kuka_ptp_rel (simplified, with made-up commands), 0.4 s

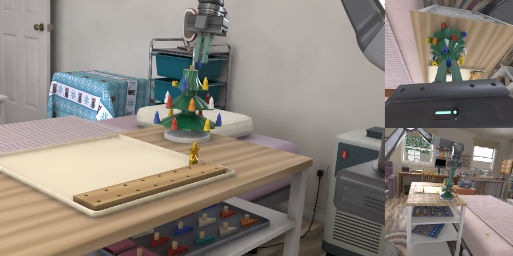R joints -4 48 50 14 86 -106, 682 38 1020, -8 23 -97, -95 -32 0, 10. Torso joints 447. Base. Camera -381 1074 1158, 70 -67 -22, -68 -73 6

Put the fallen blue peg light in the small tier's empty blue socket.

PTP_REL {A1 -0.32, A2 2.13, A3 -0.89, A4 -0.05, A5 -0.30, A6 -2.60}
GRIP(9.5)
